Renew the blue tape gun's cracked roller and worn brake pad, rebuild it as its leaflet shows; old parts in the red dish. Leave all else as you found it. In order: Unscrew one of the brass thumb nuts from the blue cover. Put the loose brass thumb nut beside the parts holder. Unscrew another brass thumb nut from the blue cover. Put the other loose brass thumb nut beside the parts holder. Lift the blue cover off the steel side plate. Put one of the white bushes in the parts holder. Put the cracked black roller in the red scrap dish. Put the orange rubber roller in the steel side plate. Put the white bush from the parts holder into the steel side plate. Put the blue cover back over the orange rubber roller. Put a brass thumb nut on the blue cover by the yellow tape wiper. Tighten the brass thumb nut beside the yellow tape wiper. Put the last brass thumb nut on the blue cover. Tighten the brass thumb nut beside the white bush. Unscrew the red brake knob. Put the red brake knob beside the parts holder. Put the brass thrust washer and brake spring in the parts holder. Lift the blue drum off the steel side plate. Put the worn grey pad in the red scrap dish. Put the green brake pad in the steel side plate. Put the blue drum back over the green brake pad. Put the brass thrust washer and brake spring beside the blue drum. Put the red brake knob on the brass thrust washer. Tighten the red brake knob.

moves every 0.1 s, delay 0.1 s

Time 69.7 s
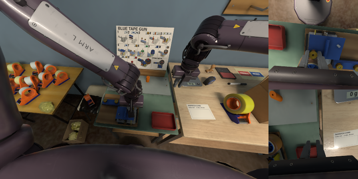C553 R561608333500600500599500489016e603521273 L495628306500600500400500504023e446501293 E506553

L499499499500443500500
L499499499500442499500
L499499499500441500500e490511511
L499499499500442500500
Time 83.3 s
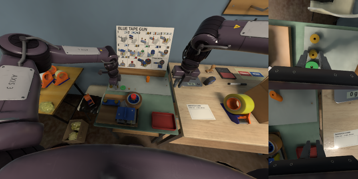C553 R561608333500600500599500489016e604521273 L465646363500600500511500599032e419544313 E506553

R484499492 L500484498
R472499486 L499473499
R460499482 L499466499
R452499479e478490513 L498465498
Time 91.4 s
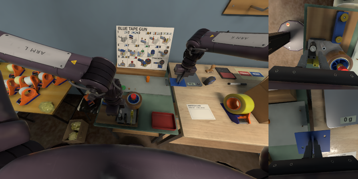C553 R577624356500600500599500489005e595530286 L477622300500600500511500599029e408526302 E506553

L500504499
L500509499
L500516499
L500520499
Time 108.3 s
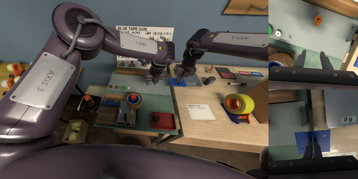C553 R576624356500600500599500489005e595530286 L528626355499598518600500503041e467529307 E506553

L496499550506538499500e496521509
L496501541505531499500e499521507
L498504530504523498500e502521506
L499509516502513499500e504518503
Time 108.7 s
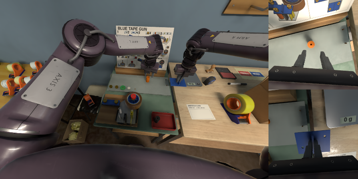C553 R576624356500600501599500489005e595530286 L527626376511597522589500454041e465537310 E506553

L499511505501505499500e505514502
L500507499e504509501
Le504505500
L498500497
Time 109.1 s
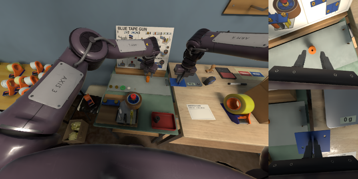C553 R576624356500600501599500489005e595530286 L528630379514597522585500447041e465541311 E506553

hold
hold
L499503501
L499508502e507516501
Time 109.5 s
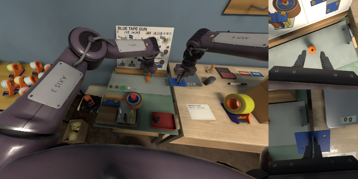C553 R576624356500600501599500489005e595530286 L528630379514596522585500447041e465541312 E506553

L499515502e509522501
L498519502
L498517500
L498510499
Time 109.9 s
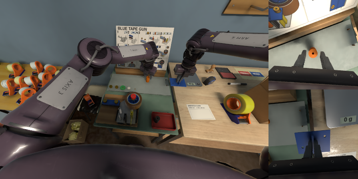C553 R576624356500600500599500489005e595530286 L528638380514597522585500447041e467547312 E506553

L499504498
hold
L498499498
L498500498500500500477
hold
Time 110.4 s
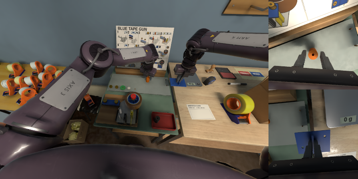C553 R576624356500600501599500489005e595530286 L528640380514597522585500447041e467549312 E506553

L498499498
hold
hold
hold
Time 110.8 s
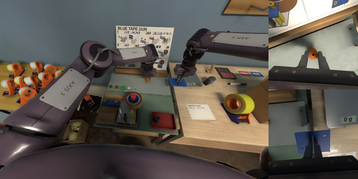C553 R576624356500600500599500489005e595530286 L528640380514597522585500447026e467549312 E506553

hold
L498499498500500500490
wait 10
L498494498
L498487498
L497473498
L496461496500501500500
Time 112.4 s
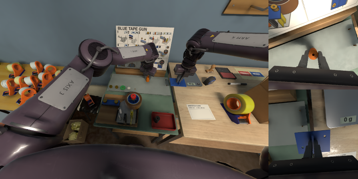C553 R576624356500600500599500489005e595530286 L528637380514597522585500447026e467548312 E506553

L493453490500503500500
L489453482500506500500
L481460472500511500500
L475471462499515500500
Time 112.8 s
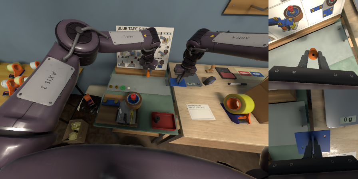C553 R576624356500600500599500489005e595530286 L525618377515596522582500442026e459535311 E506553

L473484455499517500500
L471493452499518500500
L471498452499518500500
L471500452499519500500
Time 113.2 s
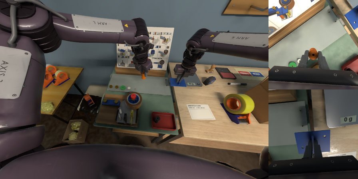C553 R576624356500600500599500489005e595530286 L514610359520596518565500424026e437524309 E506553

L470501451499519501500e460493486
L470501451499519500500e462494484
L470501451499519500500
L470500451500519500500
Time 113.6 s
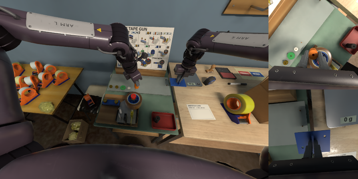C553 R576624356500600500599500489005e595530286 L501610338524596511541500409026e418521303 E506553

L470500451499519500500
L470501451499519501500
L470501452499518501500e468504476
L471501454499518500500e468506474
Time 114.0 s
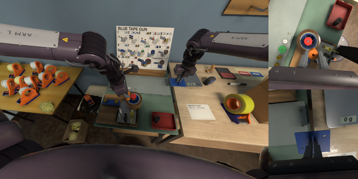C553 R576624356500600500599500489005e595530286 L488610318526596504513501401026e401522294 E506553

L476502460499515500500
L482505470499511501500
L490510483499507501500
L497512493500503500500
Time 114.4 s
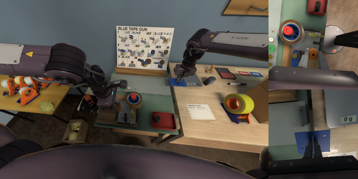C553 R577624356500600501599500489005e596530287 L478611302526597498491500400026e389525285 E506553

L500508497
L500503498
hold
hold
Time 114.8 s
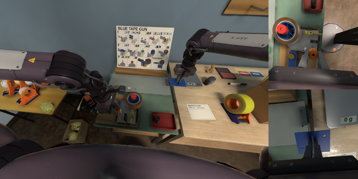C553 R576624356500600500599500489005e595530286 L477615300526597497489500401026e388527285 E506553

hold
hold
hold
L501499500
hold
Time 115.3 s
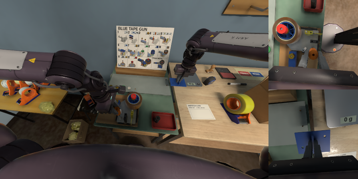C553 R576624356500600500599500489005e595530286 L477615300526597497489500401026e389527285 E506553

L501500499
hold
hold
L500503499
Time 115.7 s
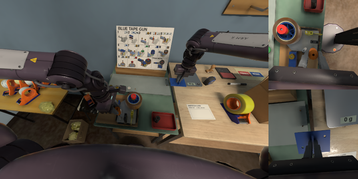C553 R576624356500600500599500489005e595530286 L477615300526597497489500401026e389527286 E506553

L500508499
L500509498
L500507499
hold
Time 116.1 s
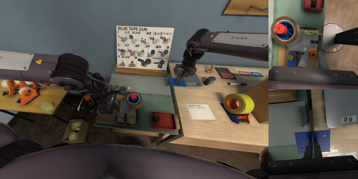C553 R576624356500600500599500489005e595530286 L477618300526597497489500401026e390528287 E506553

L500501499
hold
hold
L500505499
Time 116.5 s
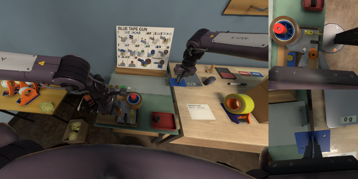C553 R576624356500600500599500489005e595530286 L477619300526597497489500401026e390528288 E506553

L500512499
L500519499
L500523499e503516512
L500524499e502518512
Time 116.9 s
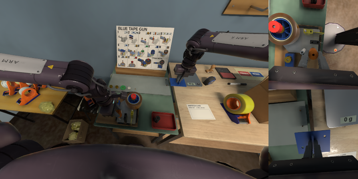C553 R576624356500600500599500489005e595530286 L477625300526597497489500401026e391530290 E506553

L499522499
L499517499
L500511499e501510505
L500505499
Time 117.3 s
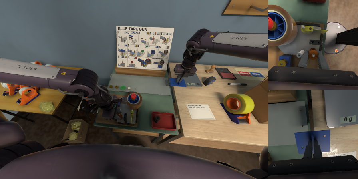C553 R576624356500600500599500489005e595530286 L477635300526597497489500401026e392537294 E506553

hold
hold
L500499499500500500514
L500499499500500500509
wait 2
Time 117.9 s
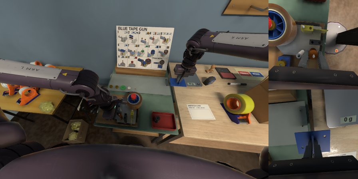C553 R576624356500600500599500489005e595530286 L477635300526597497489500401026e392538294 E506553

hold
hold
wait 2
L500494499
L500487499
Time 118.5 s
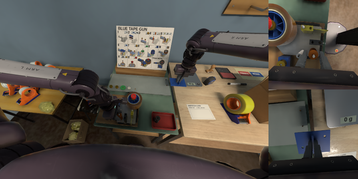C553 R576624356500600500599500489005e595530286 L477635300526597497489500401035e392538294 E506553

L500478499
L500472500500498500496
L501476506500490501500
L502484514500480502500
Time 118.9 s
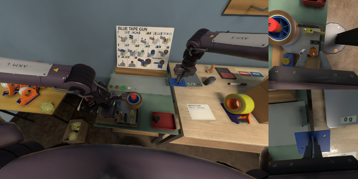C553 R576624356500600500599500489005e595530286 L477626300526596497490500401035e390535291 E506553

L504492525499466503500
L506497533499454504500e524489518
L506500536498449504500e531489522
Re499504503 L505500536498447504500e532493522
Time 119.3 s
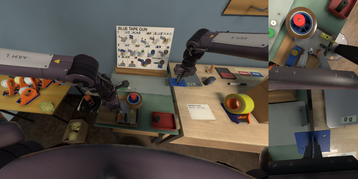C553 R577624356500600500599500489005e595530286 L479622311520598508538499408031e396531295 E506553

L505500535497447503500e533496521
L505499534497447502500
L505499533497447502500
L505500532496448501500e533499515
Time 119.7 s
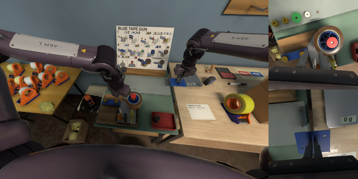C553 R576624356500600500599500489005e596531286 L482622327506599514593500464031e409529304 E506553

L506500533496448499500e532497512
L506499533496447499500e529501511
L506500532496447498500e529502509
L507502532497448497500e526507509
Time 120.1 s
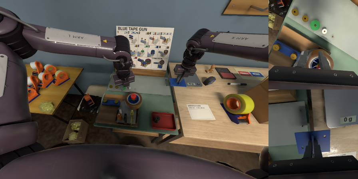C553 R576624356500600501599500489005e595531286 L484623342496600507590500543031e423529309 E506553

L507507533498449497500
L506517530499451497500
L504530523500463497500
L503536515500477498500
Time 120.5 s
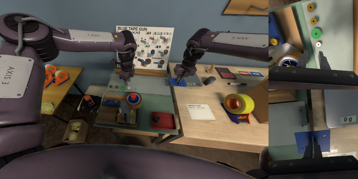C553 R576624356500600501599500489005e595531286 L488626356498600500533501594031e432535313 E506553

L501530506500488499500
L500519500
L499508498
hold
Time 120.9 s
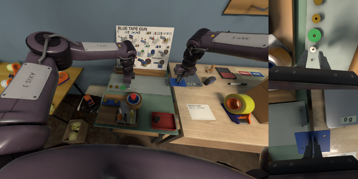C553 R576624356500600500599500489005e596531285 L489639360500600499511501599031e435545315 E506553

L499500499
hold
L499501499
L499506499
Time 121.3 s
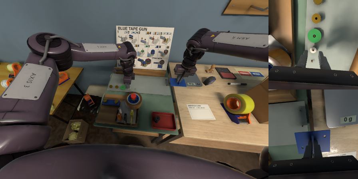C553 R576624356500600501599500489005e596531286 L489640361500600500511500599031e435545316 E506553

L499511498
L499514498
L499513499
L499508499
